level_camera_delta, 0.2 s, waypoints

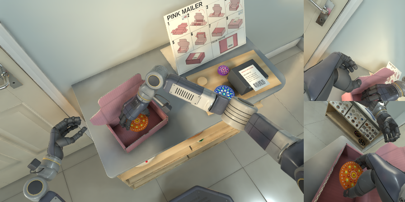R -105 844 345, 0 100 0, -84 0 -54, 84, tips 15 0 125, 21 98 126, 4 98 125, -12 94 122, -28 95 107. L -298 733 288, 78 17 60, 61 1 -79, 29, tips 15 -25 125, 21 -69 126, 4 -69 125, -13 -70 121, -28 -72 109. Base. Camera 915, -5 89 46, 100 6 0

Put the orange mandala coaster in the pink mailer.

R498542499500504500486t501520501i499489501m501492500r500500500l500500500 L501500501500501501500t500500500i500500500m500500500r500500500l500500500 B500500500
